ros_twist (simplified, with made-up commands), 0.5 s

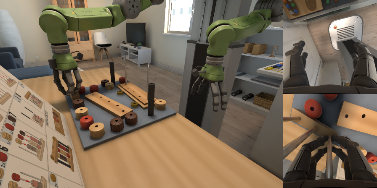R 624 -93 849, 0 -1 -100, -54 84 0, 5, tips 18 -10 148, 18 11 147, -18 9 147, -18 -9 147. L 142 197 808, 0 0 -100, -26 -97 0, 126, tips 18 74 147, 18 -74 147, -18 -74 147, -18 74 147. Base. Camera 665 528 1095, -47 -77 -43, -85 52 0

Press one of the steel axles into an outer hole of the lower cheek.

right_twist: {linear: {x: -0.001, y: -0.001, z: 0.063}, angular: {x: 0.00, y: 0.00, z: 0.00}}
right_gripper: {position: 0.000}
right_thumb: {thumb_x: 0.000, thumb_y: 0.017, thumb_z: -0.008}
right_index: {index_x: 0.000, index_y: -0.023, index_z: -0.011}
right_middle: {middle_x: 0.000, middle_y: -0.018, middle_z: -0.011}
right_ring: {ring_x: 0.000, ring_y: 0.018, ring_z: -0.011}
left_twist: {linear: {x: 0.000, y: 0.000, z: 0.000}, angular: {x: 0.00, y: 0.00, z: 0.00}}
left_gripper: {position: 0.126}
left_thumb: {thumb_x: 0.000, thumb_y: 0.000, thumb_z: 0.000}
left_index: {index_x: 0.000, index_y: 0.000, index_z: 0.000}
left_middle: {middle_x: 0.000, middle_y: 0.000, middle_z: 0.000}
left_ring: {ring_x: 0.000, ring_y: 0.000, ring_z: 0.000}
cmd_vel: {linear: {x: 0.000, y: 0.000}, angular: {z: 0.000}}
